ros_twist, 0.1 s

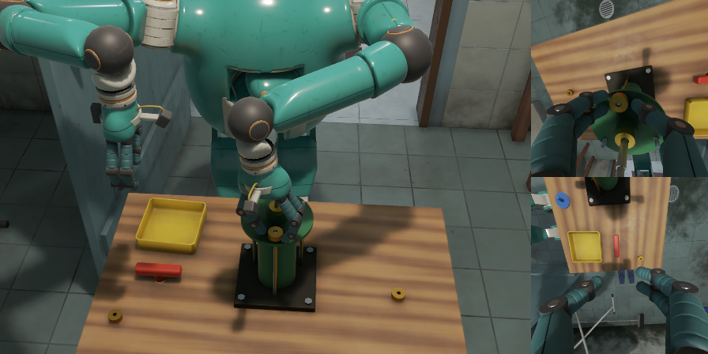R 502 -240 304, 1 0 -100, 99 -11 1, 46, tips 0 -32 146, 12 31 147, -12 31 147. L 556 4 204, 6 15 -99, -34 -92 -17, 32, tips 0 25 145, 12 -24 146, -12 -24 146. Base. Camera 1347 -26 1049, -74 1 -67, 3 100 -1

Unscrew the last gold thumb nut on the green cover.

right_twist: {linear: {x: 0.000, y: 0.000, z: 0.000}, angular: {x: 0.00, y: 0.00, z: 0.00}}
right_gripper: {position: 0.046}
right_thumb: {thumb_x: 0.000, thumb_y: 0.000, thumb_z: 0.000}
right_index: {index_x: 0.000, index_y: 0.000, index_z: 0.000}
right_middle: {middle_x: 0.000, middle_y: 0.000, middle_z: 0.000}
left_twist: {linear: {x: 0.000, y: 0.000, z: 0.000}, angular: {x: 0.00, y: 0.00, z: 0.00}}
left_gripper: {position: 0.032}
left_thumb: {thumb_x: 0.000, thumb_y: 0.000, thumb_z: 0.000}
left_index: {index_x: 0.000, index_y: 0.000, index_z: 0.000}
left_middle: {middle_x: 0.000, middle_y: 0.000, middle_z: 0.000}
cmd_vel: {linear: {x: 0.000, y: 0.000}, angular: {z: 0.00}}
